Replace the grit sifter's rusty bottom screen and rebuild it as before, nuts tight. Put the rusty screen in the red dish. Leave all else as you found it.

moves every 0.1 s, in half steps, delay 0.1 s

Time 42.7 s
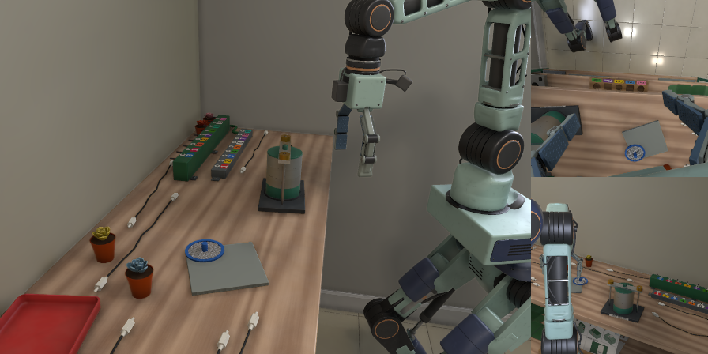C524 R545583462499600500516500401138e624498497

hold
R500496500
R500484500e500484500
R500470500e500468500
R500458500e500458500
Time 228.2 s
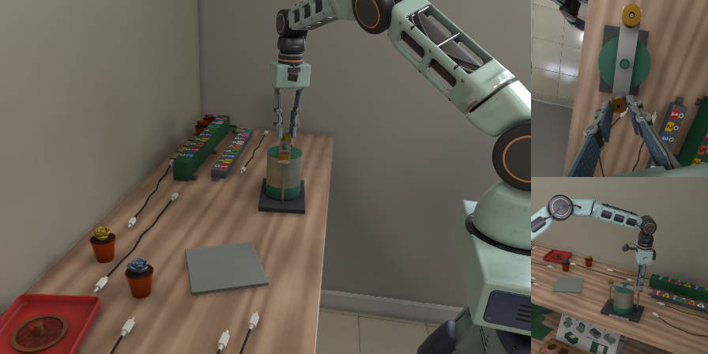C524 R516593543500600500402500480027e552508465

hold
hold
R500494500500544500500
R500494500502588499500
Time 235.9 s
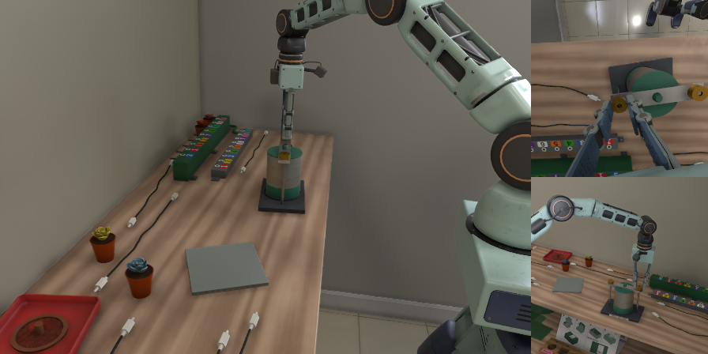C524 R516593543499600501485501401027e558505468

R500502500499612498500
R500502500499610498500
R500502500499610498500
R500502500499610498500
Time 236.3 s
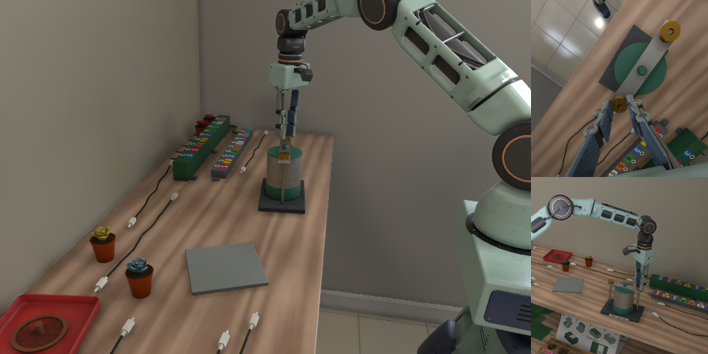C524 R516593543500600501416501445027e554507466

R500502500500610500500
R500502500500614500500
R500502500500612500500
R500502500499610498500e477514488
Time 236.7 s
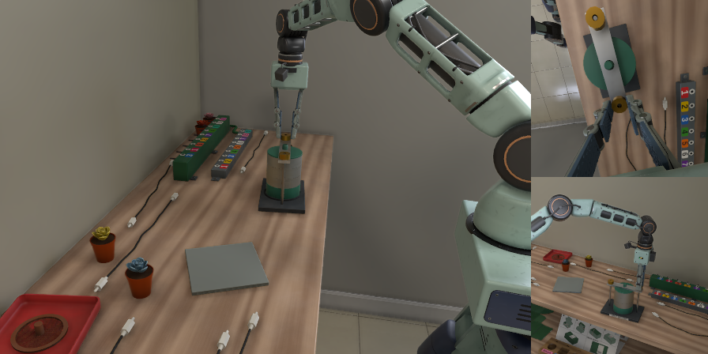C524 R516593543500600500403500526027e551509464

R500502500499610498500
R500502500500614497500
R500502500500610497500
R500502500499612498500
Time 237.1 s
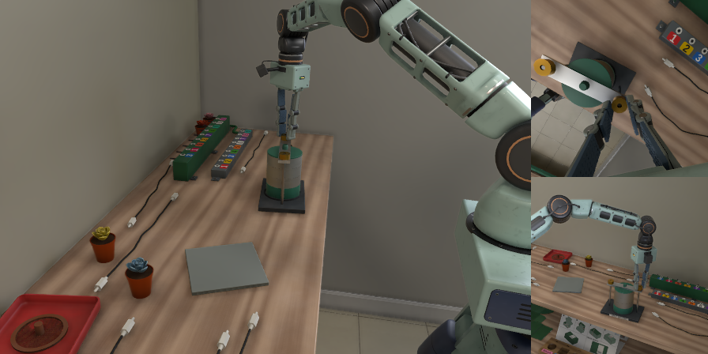C524 R516593543500600500454500589027e546511462

R500502500499610498500
R500502500499610498500
R498502501499612498500
R500502503500612500500e483520496
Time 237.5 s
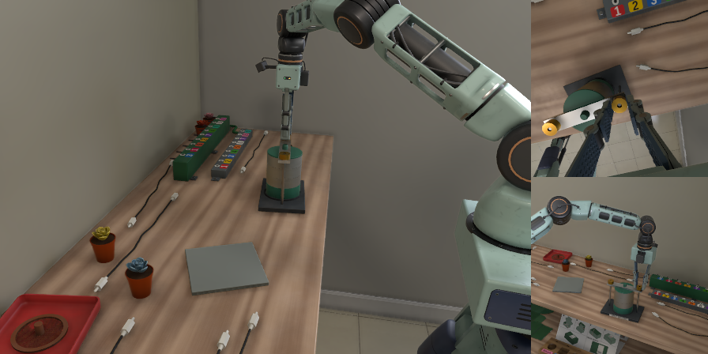C524 R516593543500600500535500594027e543514460

R500502503500610500500
R500502503500586500500
R500502503500542500500
hold
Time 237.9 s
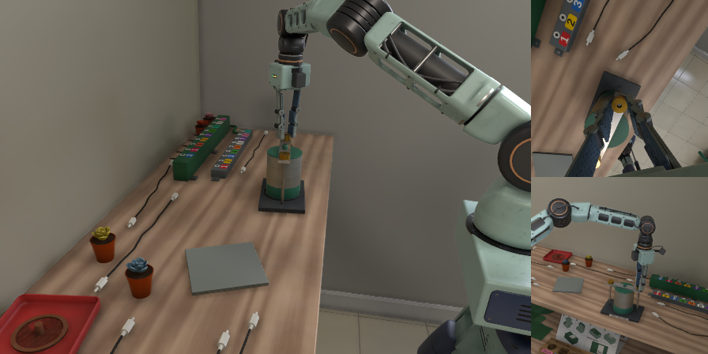C524 R516593543500600500587500549027e541517459

hold
R500502503500500500510
hold
R500502503500498500500
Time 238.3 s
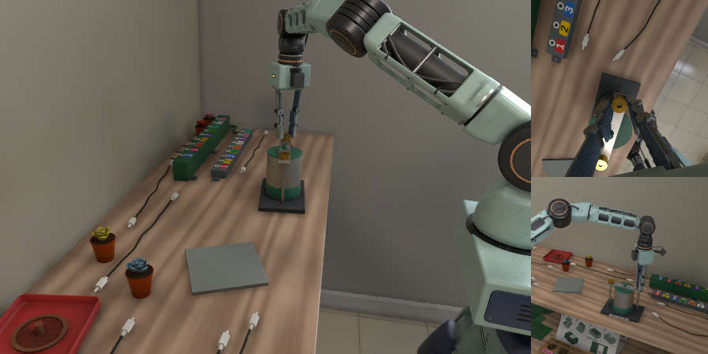C524 R516593543500600500588500547029e541517460

R500500500
R502498499500492500500
R500500500500454500500
R500500500500412500500
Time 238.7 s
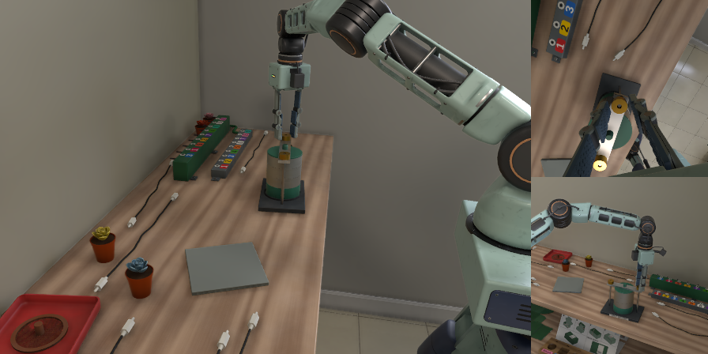C524 R516593543500600500584500553037e542516460

R500500500501392502500
R500498500501388502500
R500500500500390500500e509490505
R500500500500388500500
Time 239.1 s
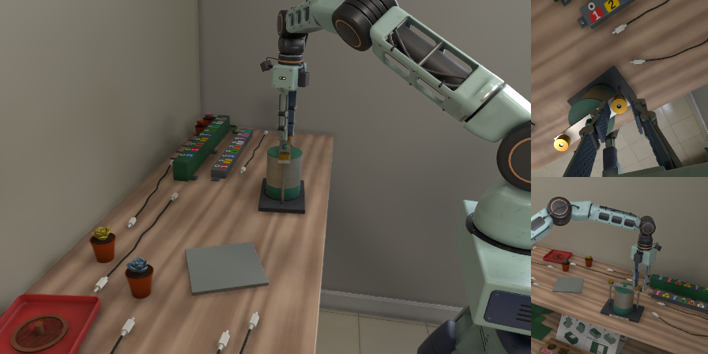C524 R516593543500600501520499598037e544513461

R502500499500390500500
R500500500498388501500
R500500500498388501500
R500500500501388502500
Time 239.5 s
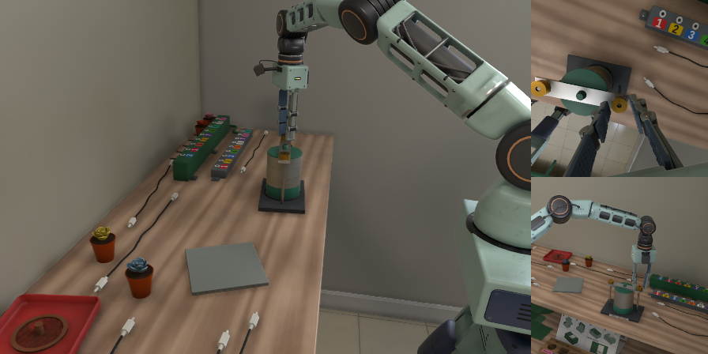C524 R516594543500600500442500581037e548510463

R499498498501388502500
R500498500500390500500e514494507
R500502500500390500500
R500502500500390500500
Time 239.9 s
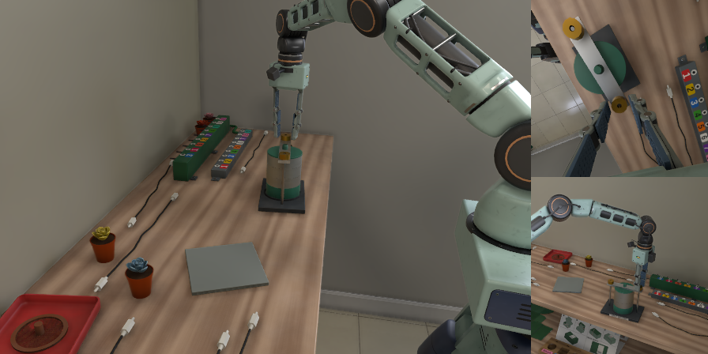C524 R516593543500600500401500511037e551508465

R500498500500388500500
R500498500500386500500
R500500500498388501500
R500502500498390501500
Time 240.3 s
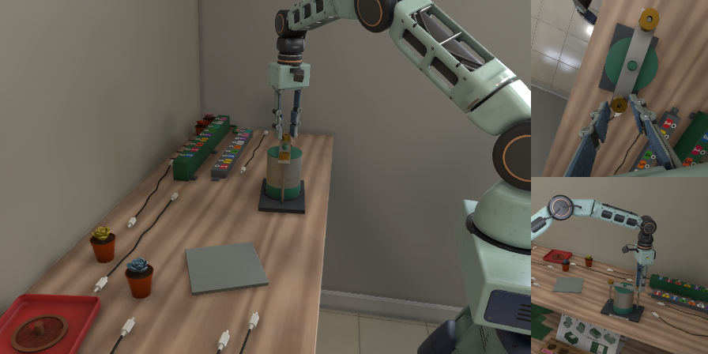C524 R516593543500600500426501432037e556506467

R500500500501390502500
R499498498501390502500
R500498500500390500500e512498508
R500502500500390500500
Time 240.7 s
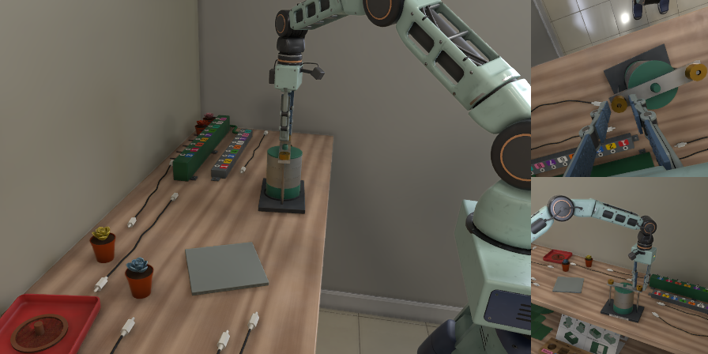C524 R515593543500600500500500400037e559505469

R500502500498388501500
R502500499498388501500
R500500500501388502500
R500500500501390502500
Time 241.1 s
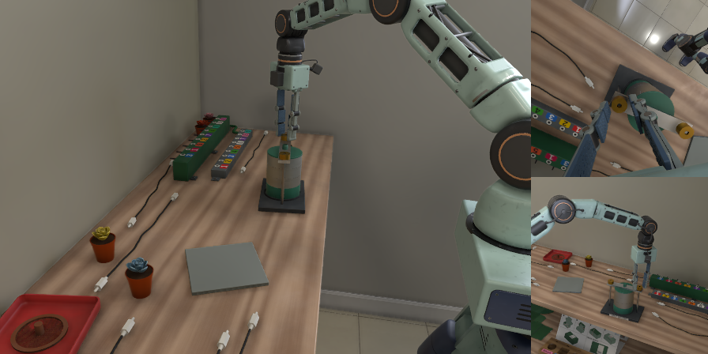C524 R516594543500600500575500433037e563505472

R500498500500390500500
R500500500500388500500
R500500500498388501500
R500500500500394503500
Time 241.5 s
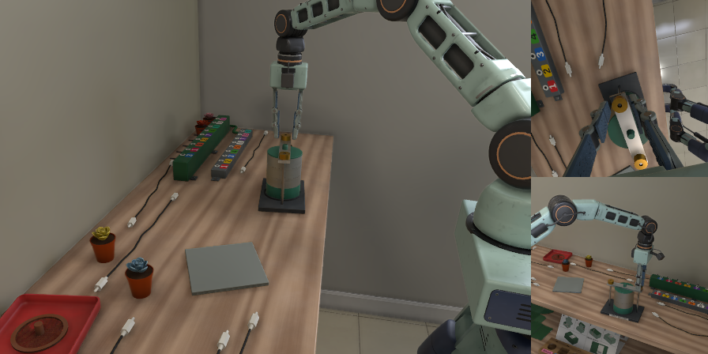C524 R516594543500600500599500511037e567505475

R500500500501436502500
R500500500500476500500
hold
R500502500500502500481
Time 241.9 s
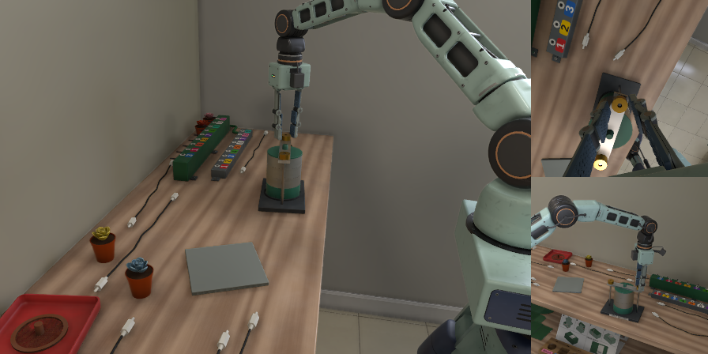C524 R516593543500600500587500549037e569505476

R500500500
hold
hold
hold
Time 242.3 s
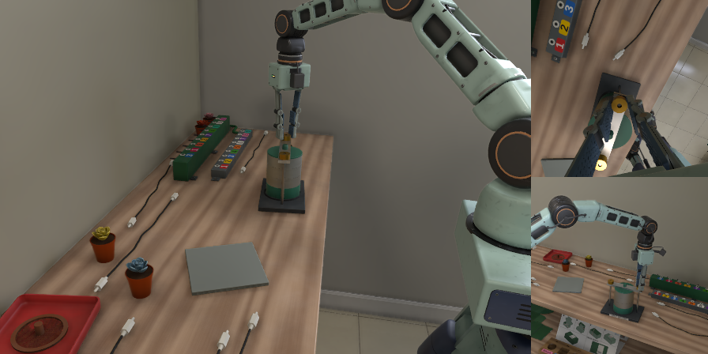C524 R516594543500600500588500548027e569505476

hold
R499500498500508500500
R499500498500546500500
R499500498500588500500
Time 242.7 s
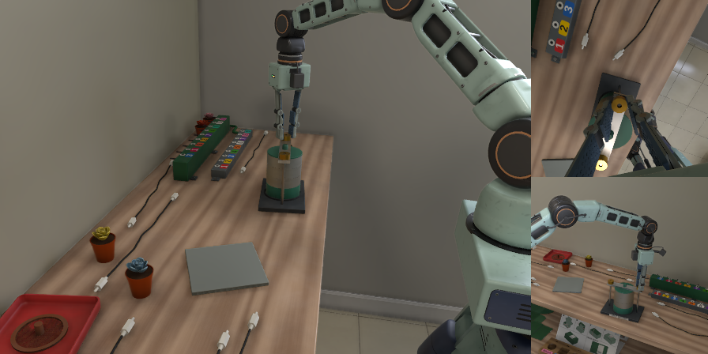C524 R516594543500600500591500542027e568505475

R499500498500608500500e476498484
R500500500499610498500
R500500500499610498500
R500500500499612498500
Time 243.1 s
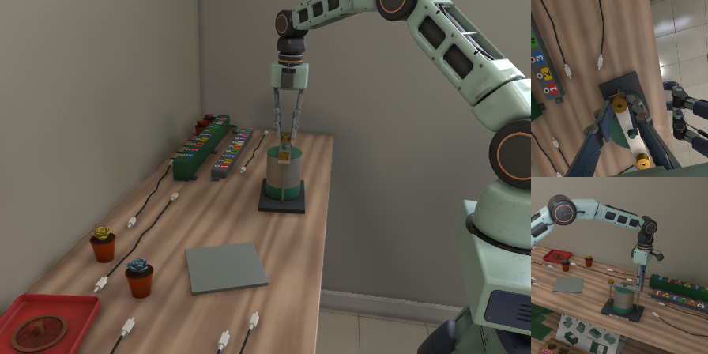C524 R516594543500600500594500465027e564505472

R500500500500612497500
R500500500500610497500
R500500500499612498500
R500500500499612498500
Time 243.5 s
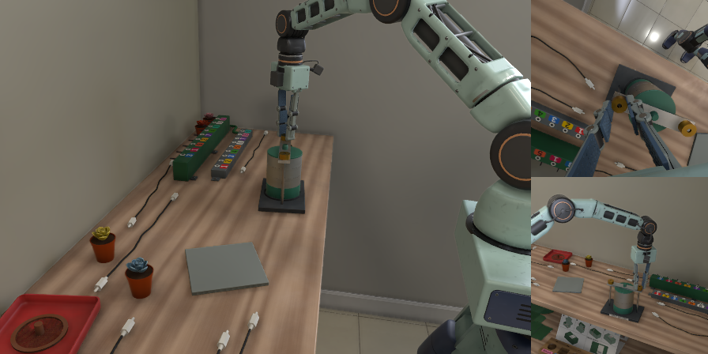C524 R516594543500600501537501407027e560505469

R500500500499612498500
R500500500499610498500
R500500500499610498500
R500500500499612498500
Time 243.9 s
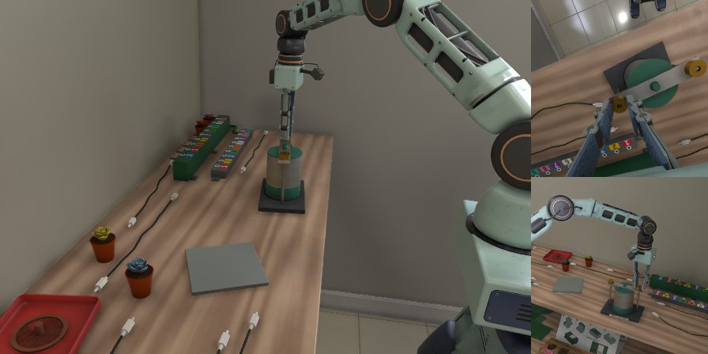C524 R516594543500600501455501411027e556506467

R500500500499610498500
R500500500500612500500
R500500500500610500500e478510487
R500500500500612500500
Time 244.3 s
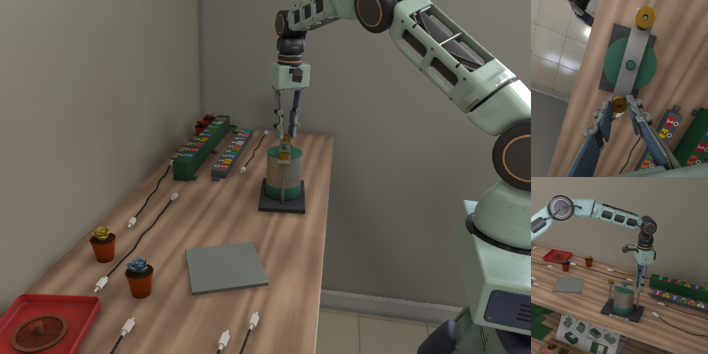C524 R516594543500600500404500474027e552508465

R500500500500612500500
R500500500500614500500
R500500500499610498500
R500500500499612498500
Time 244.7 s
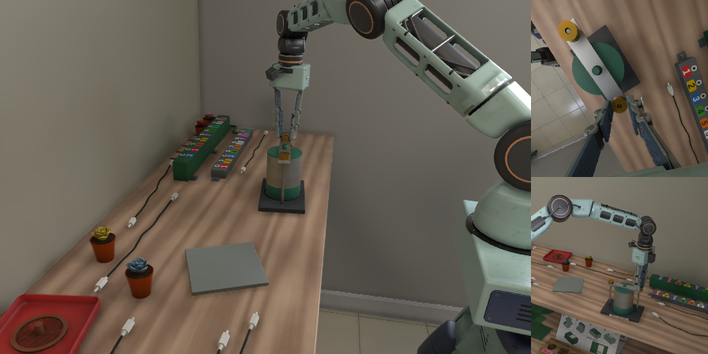C524 R516594543500600500416500554027e549510463

R500500500499610498500
R500500500500612497500
R498500501500612497500
R498500501499612498500e479520494
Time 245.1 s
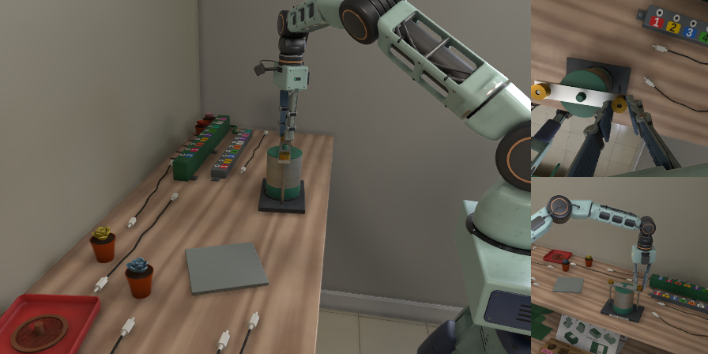C524 R516594543500600500484500599027e545512461

R498500501500612500500
R498500501500612500500
R498500501499610498500
R500500503499604498500
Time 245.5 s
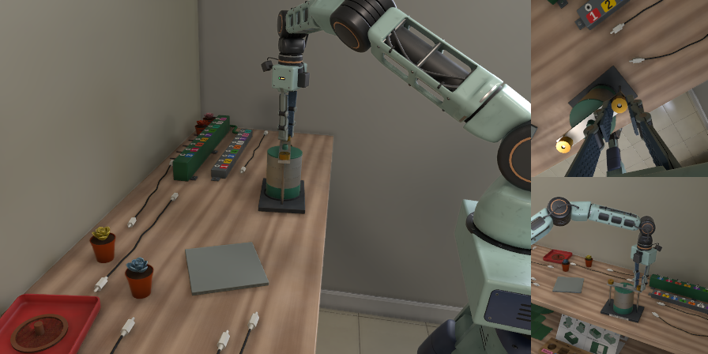C524 R516594543500600500562500578027e542516460

R500500503500566500500
hold
R500500503500504500500
hold
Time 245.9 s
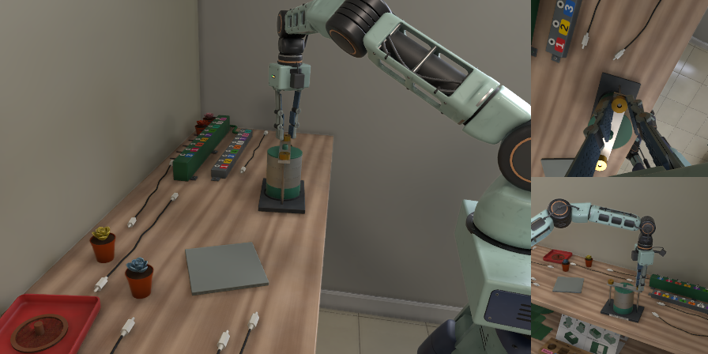C524 R516594543500600500588500548027e541517460

hold
R500500503501498502510
hold
hold
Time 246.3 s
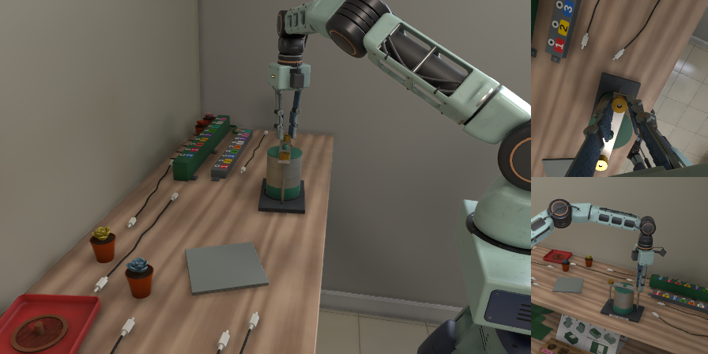C524 R515594543500600500588500548030e541517460

hold
R502500499500492500500
R502500499500454500500
R500500500500412500500
